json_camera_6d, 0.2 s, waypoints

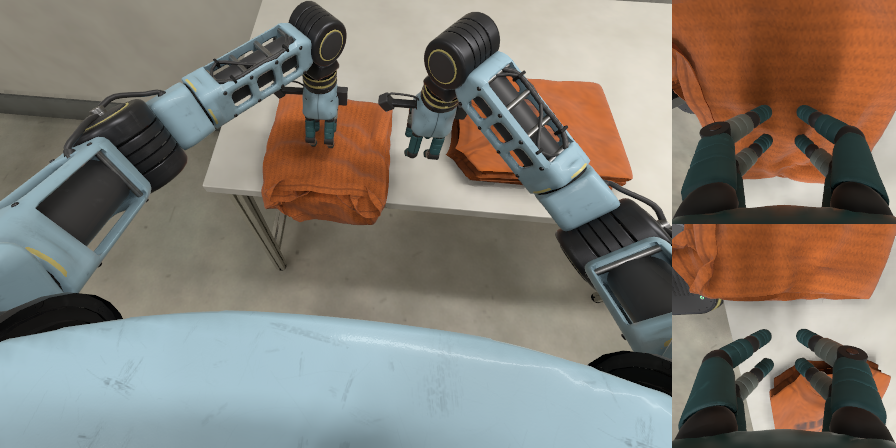R 162 -160 600, 2 25 97, 10 -96 25, 25, tips 19 -20 131, 19 21 131, -19 20 131, -19 -20 131. L -27 -193 662, 0 41 91, 10 -91 41, 25, tips 19 21 132, 19 -20 131, -19 -21 131, -19 20 131. Base. Head 6 66. Camera 1390, 0 -40 -91
{"right": {"position": [0.162, -0.160, 0.600], "rotation": [-0.995, -0.092, 0.047, 0.101, -0.963, 0.250], "gripper": 0.025, "thumb": [0.019, -0.020, 0.131], "index": [0.019, 0.021, 0.131], "middle": [-0.019, 0.020, 0.131], "ring": [-0.019, -0.020, 0.131]}, "left": {"position": [-0.027, -0.193, 0.662], "rotation": [-0.994, -0.094, 0.047, 0.105, -0.906, 0.410], "gripper": 0.025, "thumb": [0.019, 0.021, 0.132], "index": [0.019, -0.020, 0.131], "middle": [-0.019, -0.021, 0.131], "ring": [-0.019, 0.020, 0.131]}, "base": [0.000, 0.000, 0.000], "head": [0.101, 1.151]}

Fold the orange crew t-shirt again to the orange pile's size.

{"right": {"position": [0.161, -0.160, 0.600], "rotation": [-0.995, -0.092, 0.047, 0.101, -0.963, 0.250], "gripper": 0.025, "thumb": [0.019, -0.020, 0.131], "index": [0.019, 0.020, 0.131], "middle": [-0.019, 0.020, 0.131], "ring": [-0.019, -0.020, 0.131]}, "left": {"position": [-0.029, -0.184, 0.690], "rotation": [-0.995, -0.094, 0.045, 0.104, -0.910, 0.401], "gripper": 0.025, "thumb": [0.019, 0.021, 0.132], "index": [0.019, -0.020, 0.131], "middle": [-0.019, -0.021, 0.131], "ring": [-0.019, 0.020, 0.130]}, "base": [0.000, 0.000, 0.000], "head": [0.101, 1.150]}
